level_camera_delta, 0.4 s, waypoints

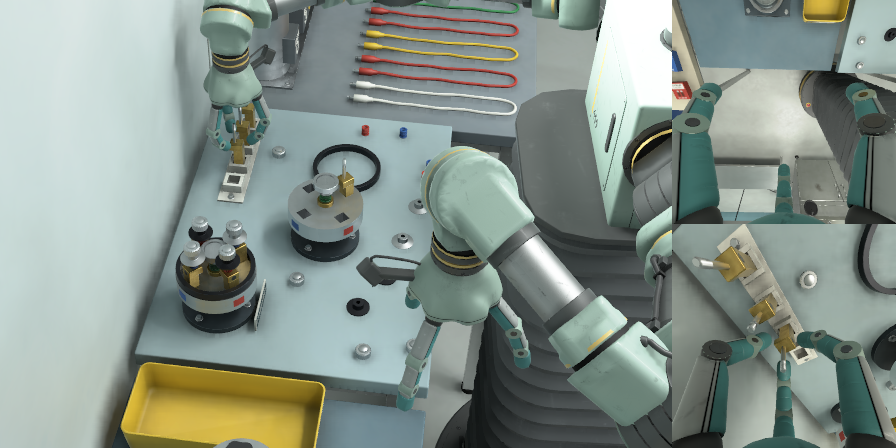R -150 1192 1429, 0 100 0, 38 0 -92, 35, tips 0 -25 146, 22 13 147, -22 13 147. L 137 938 760, 0 100 0, -40 0 92, 142, tips 0 82 147, 71 -41 147, -71 -41 147. Base. Camera 1266, 1 70 71, 100 -2 0

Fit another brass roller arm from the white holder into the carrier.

R501529498500500500499t500500500i500500500m500500500 L500500500500500500500 B500500500
